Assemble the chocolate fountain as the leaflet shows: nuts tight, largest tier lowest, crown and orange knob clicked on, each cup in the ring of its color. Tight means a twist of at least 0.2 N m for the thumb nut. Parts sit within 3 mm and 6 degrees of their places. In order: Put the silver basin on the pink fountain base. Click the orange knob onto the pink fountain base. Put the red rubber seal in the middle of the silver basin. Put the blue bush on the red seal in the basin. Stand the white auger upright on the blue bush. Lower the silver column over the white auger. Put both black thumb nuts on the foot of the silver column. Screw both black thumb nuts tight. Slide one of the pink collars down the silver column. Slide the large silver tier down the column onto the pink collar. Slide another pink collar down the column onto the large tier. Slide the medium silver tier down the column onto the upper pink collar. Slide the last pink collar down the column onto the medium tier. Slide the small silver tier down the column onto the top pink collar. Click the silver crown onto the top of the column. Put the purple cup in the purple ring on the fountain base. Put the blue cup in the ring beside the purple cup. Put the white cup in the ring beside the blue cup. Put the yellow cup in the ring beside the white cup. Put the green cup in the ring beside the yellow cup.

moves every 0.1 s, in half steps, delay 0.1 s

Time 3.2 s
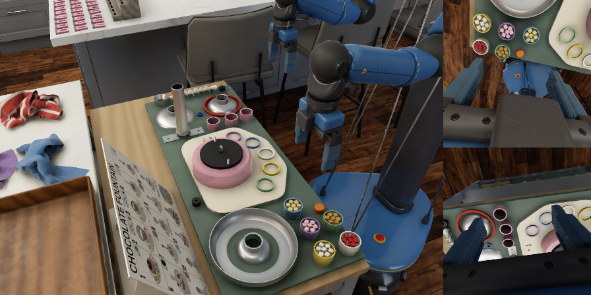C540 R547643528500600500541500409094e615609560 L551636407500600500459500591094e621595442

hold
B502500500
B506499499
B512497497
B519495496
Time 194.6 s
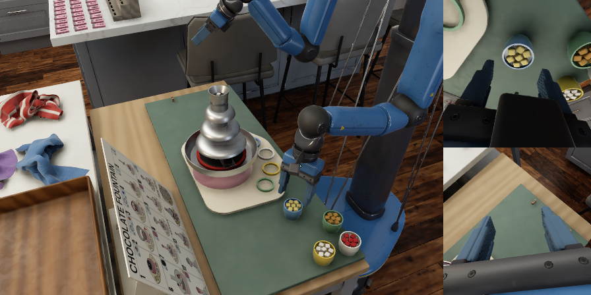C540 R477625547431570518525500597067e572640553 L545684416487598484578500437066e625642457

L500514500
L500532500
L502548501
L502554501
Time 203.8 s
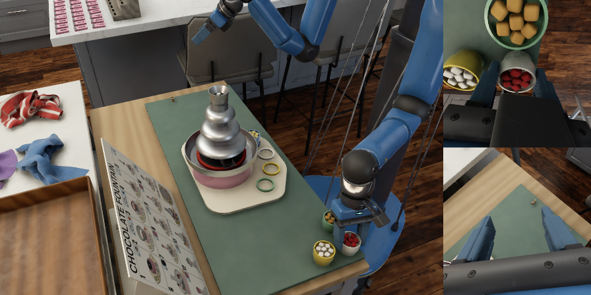C540 R477625548431570518525500597067e572640553 L578696387504598479598500519050e628642459

L500490500500500500490
L500478500
L500454500
L499434502
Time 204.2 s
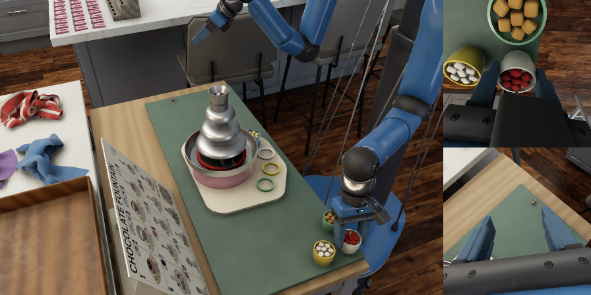C540 R477625547431570518525499597067e572640553 L578691387504598479598500519050e628642459

L493424512500504500500
L484428530500510500500
L471456559501518498500
L458486587503528499500
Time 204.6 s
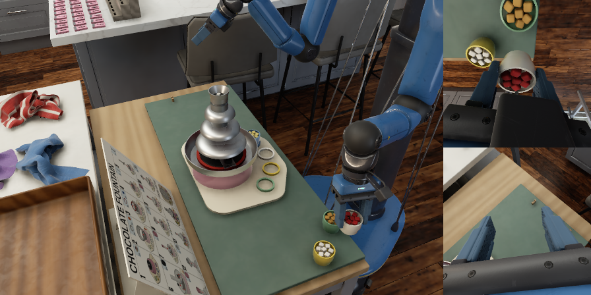C540 R477625547431570518525499597067e572640553 L574677394503598479599500512050e629642459

L450504603502534501500
L445514609502536501500
L443518613502538501500
L443518613502538501500
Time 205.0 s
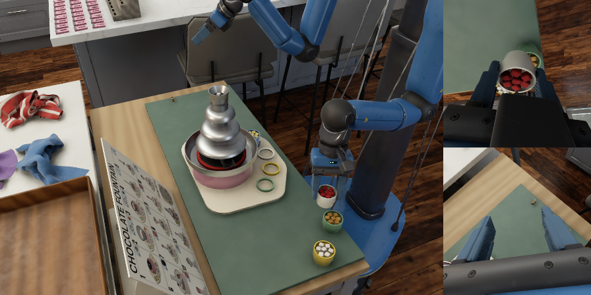C540 R477625548431570518525500597067e572640553 L562679418498598479599499485050e635641461

L445518614502538501500
L445518614502538501500
L443516613502538501500
L443516613502538501500
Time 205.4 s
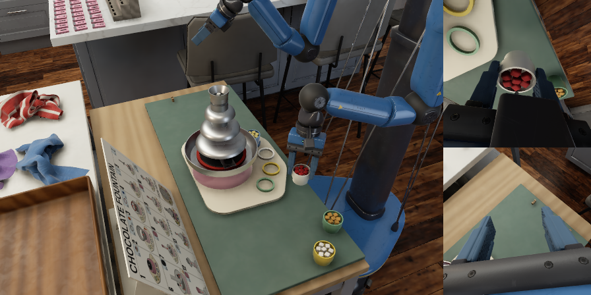C540 R477625547431570518525499597067e572640553 L550683442492598480590499457050e633642458

L443518615504536501500
L445518614504536501500
L447516608502536501500
L450514601502534501500
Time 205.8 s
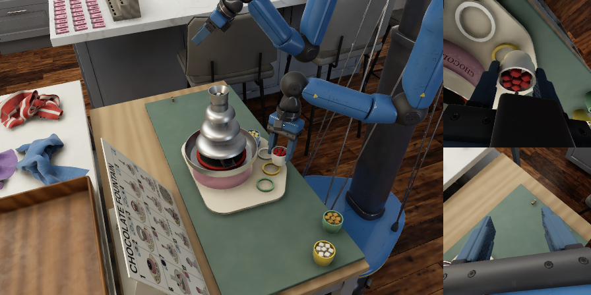C540 R477625547431570518525499597067e572640553 L538686467486598483576499434050e623642459

L462510575502526501500
L477506547502516501500
L489504524
hold
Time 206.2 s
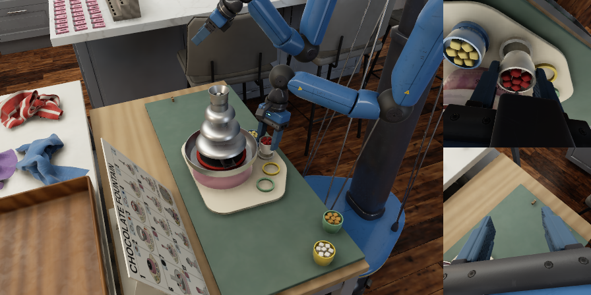C540 R477625548431570518525500597067e572640553 L532688478484598486566500425050e617641461

hold
hold
L500500500
L501504498
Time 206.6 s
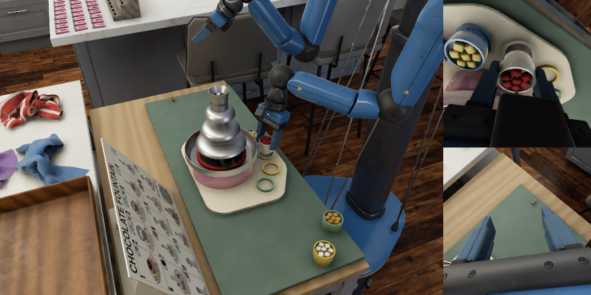C540 R477625547431570518525500597067e572640553 L532688478484598486566500425050e617641461

L501510498
L503516499
L502518501
L500518500
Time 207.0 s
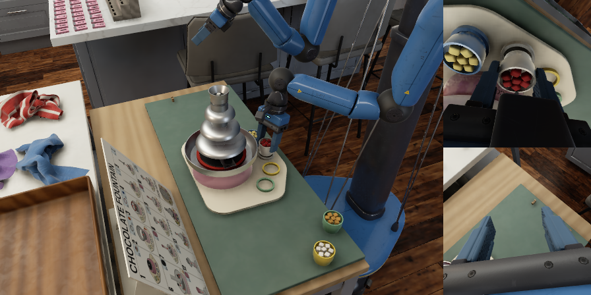C540 R477625547431570518525500597067e572640553 L532691478484598486566500425050e617641461

L500514500
L500508500
L500504500
hold
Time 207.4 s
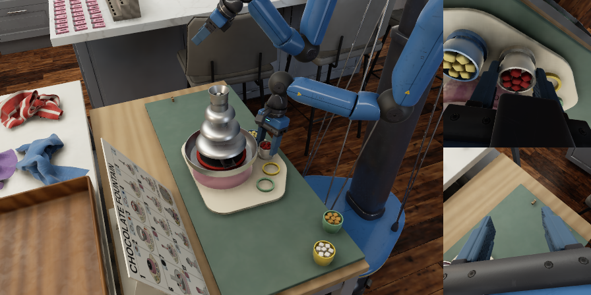C540 R477625548431570518525500597067e572640553 L532693478484598486566500425050e617641461

hold
L500502500501500498512
hold
hold
hold
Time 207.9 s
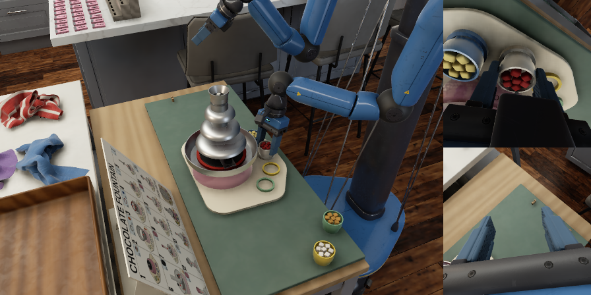C540 R477625547431570518525500597067e572640553 L532693478485598486566500425050e617641461

hold
hold
L500492500
L500482500
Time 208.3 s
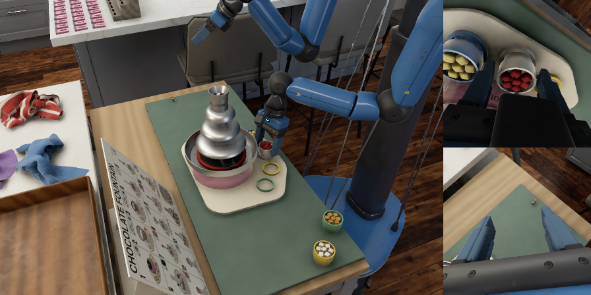C540 R477625547431570518525500597067e572640553 L532694478485598486566500425062e617641461

L500460500
L500434500
L503420493
L506418479500498500500
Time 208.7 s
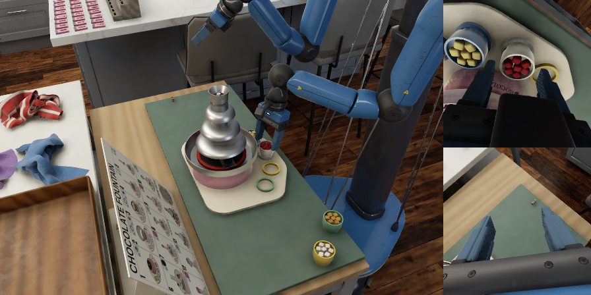C540 R477625547431570518525500597067e572640553 L532685478485598486566500425062e616641462

L514438452500492500504
L522472421498488499500
L530500396498484499500
L532512384500482500500
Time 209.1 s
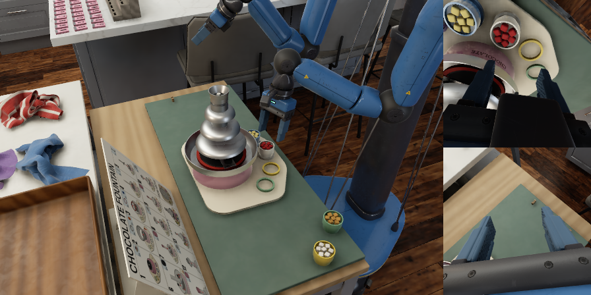C540 R477625548431570518525500597067e572640553 L536672465485598485571500429066e620641459

L534516378500482500500
L534516378498482499500
L536518379498480499500
L534518380498480499500
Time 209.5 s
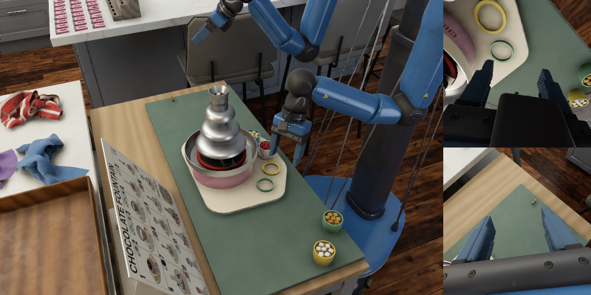C540 R477625547431570518525500597067e572640553 L542675442487598484579500439066e626642458

L534518378498482499500
L532518377498482499500
L534518378498482499500
L534518378498480499500
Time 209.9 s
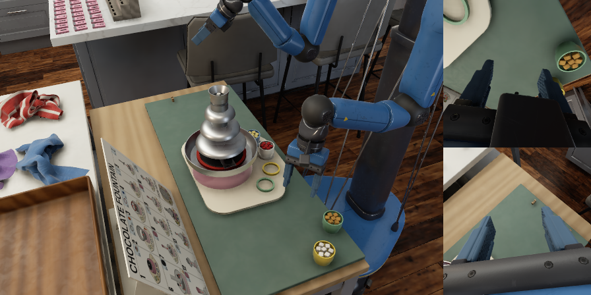C540 R477625548431570518525500597067e572640553 L550679415490598483587500450066e626642457

L534516380497480501500
L531516386498482499500
L526514405498486499500
L519508434496490499500
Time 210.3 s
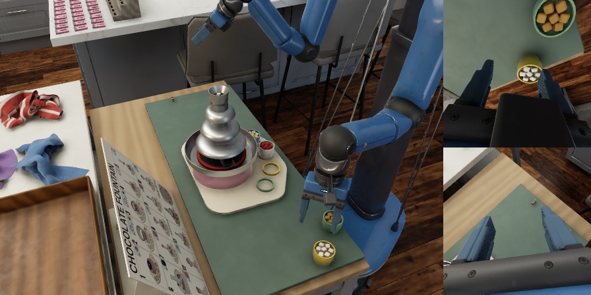C540 R477625547431570518525500597067e572640553 L557682389492598482593500463066e620641452

L510504463
L503502486498498499500
hold
hold
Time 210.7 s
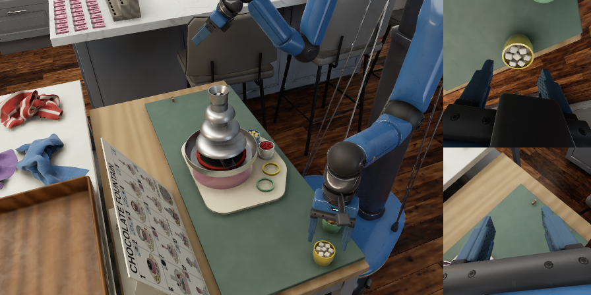C540 R477625547431570518525500597067e572640553 L560684380494598480595500467066e618641448

hold
L500514500
L501532503
L501548503
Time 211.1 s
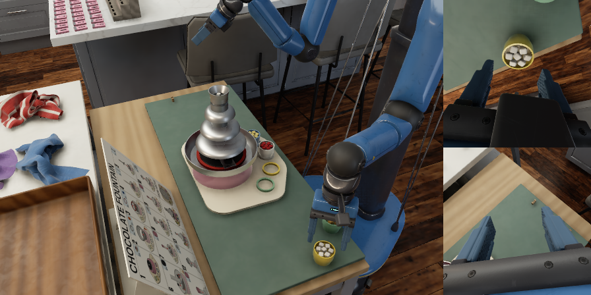C540 R477625547431570518525500597067e572640553 L560686380494598480595499468066e618641448

L499552502499500502500
L500540500
L502522501500500500460
L502508501500500500460
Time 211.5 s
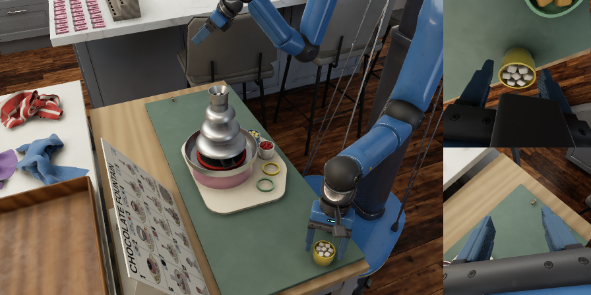C540 R477625547431570518525500597067e572640553 L560695380493598480595500468066e619641449

L500502500500500500460
L500500500
L500500500500500500460
L500500500500500500490
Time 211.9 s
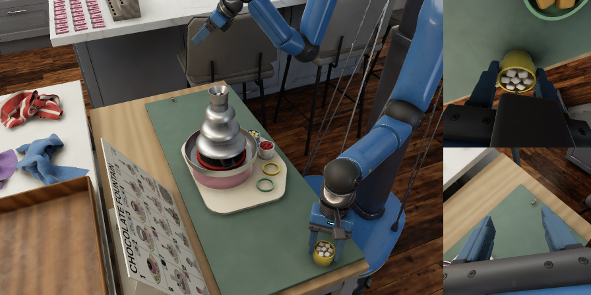C540 R477625547431570518525500597067e572640553 L560696380493598480595500468051e619641449

L500498500500500500490
L500490500500500500490
L499480502
L498468510500502500500
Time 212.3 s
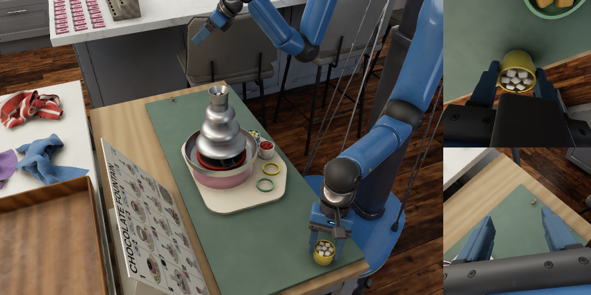C540 R477625547431570518525499597067e572640553 L560694380494598480595500468051e619641449

L493460523500504500500
L484466554500510500500
L475480582500516500500
L469492602502518501500
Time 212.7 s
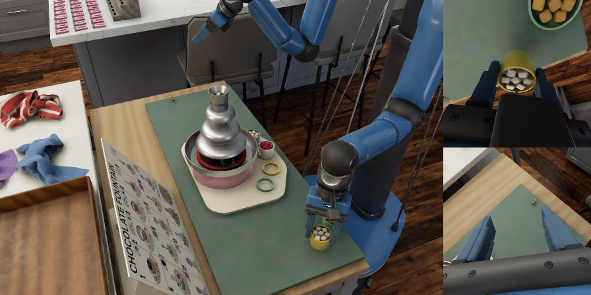C540 R477625547431570518525499597067e572640553 L557688389492598480593500462051e621641451

L464498610502520501500
L463500617500522500500
L463502619502524501500
L463502617502524501500
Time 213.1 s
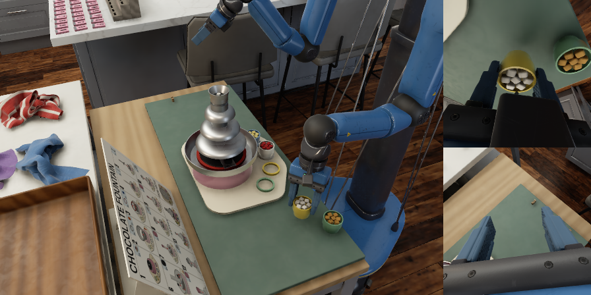C540 R477625548431570518525499597067e572640553 L548687417489598482584499446051e628642458

L463502617502522501500
L463500619502522501500
L463500617502522501500
L466500611502522501500
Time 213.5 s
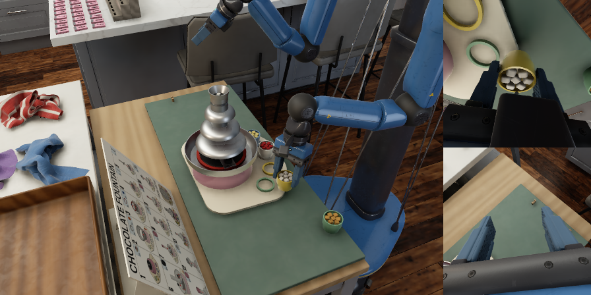C540 R477625547431570518525499597067e572640553 L541687439486598483576499434051e628642458

L467500603502520501500
L477500577502514501500
L486500548502508501500
L491500522
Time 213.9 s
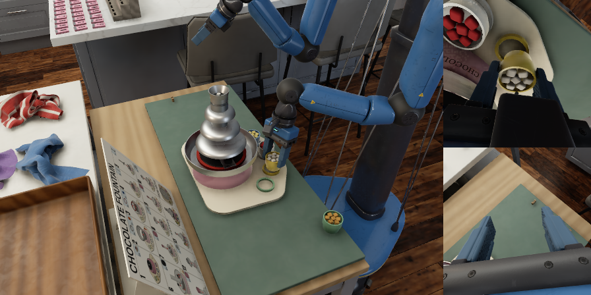C540 R477625548431570518525500597067e572640553 L535688459484598486566500425051e623642458

hold
L500500500
hold
hold
L500502500
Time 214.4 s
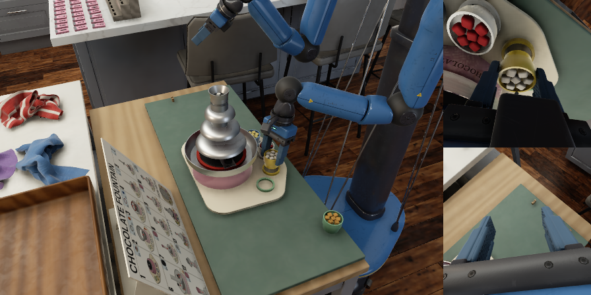C540 R477625547431570518525500597067e572640553 L535688460484598486566500425051e623642458

L500504500
L500510500501502498500
L502516501
L500518500500500500500
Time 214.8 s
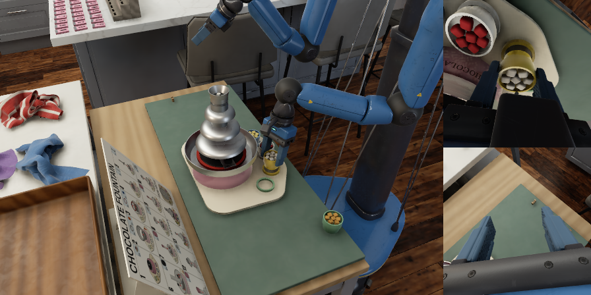C540 R477625547431570518525500597067e572640553 L535689460485598487566500425051e623642458

L500518500
L500514500
L500508500
L502504501
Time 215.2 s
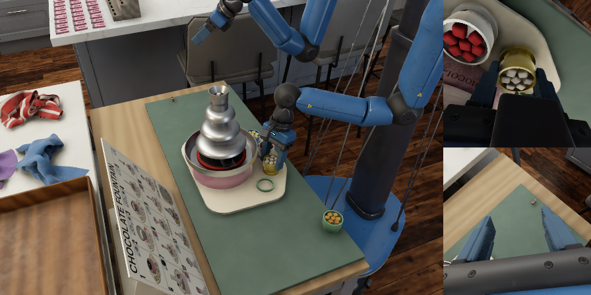C540 R477625547431570518525500597067e572640553 L535693460485598487566500425051e623642458

hold
hold
L502502501500500500511
hold
hold
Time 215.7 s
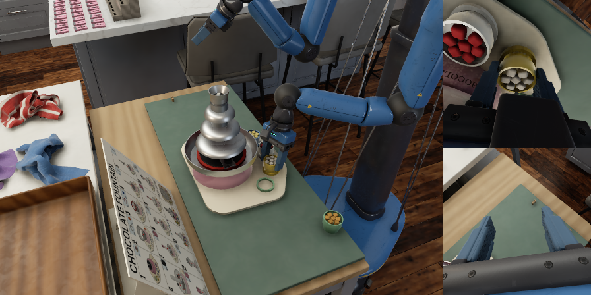C540 R477625547431570518525500597067e572640553 L535693460484598486566500425051e623642458

hold
L500502500
hold
L500494500
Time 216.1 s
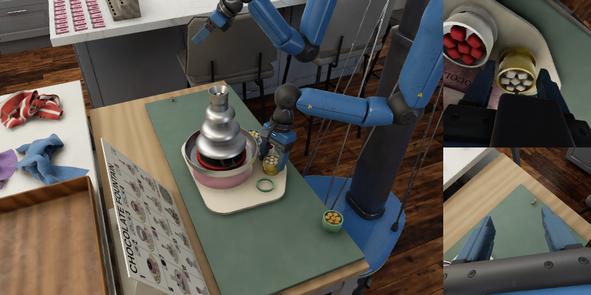C540 R477625547431570518525500597067e572640553 L535694460484598486566500425062e623642458

L500482500
L503462499
L503440497500498500500
L512438481501490498500
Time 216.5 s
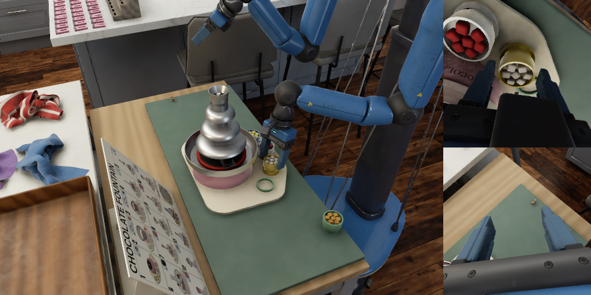C540 R477625547431570518525500597067e572640553 L535688460484598486566500425062e623642458

L525450458504476495500
L543474433507464494504
L558496411507452494500
L567508399508446495500
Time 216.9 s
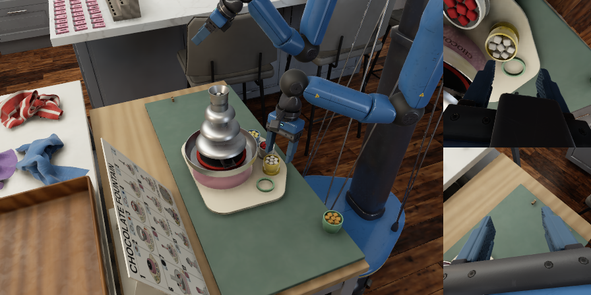C540 R477625548431570518525500597067e572640553 L542679449490599487580500440062e626642458

L568512397508444495500
L568512396508444495500
L568512397510444495500
L564512400510444497500
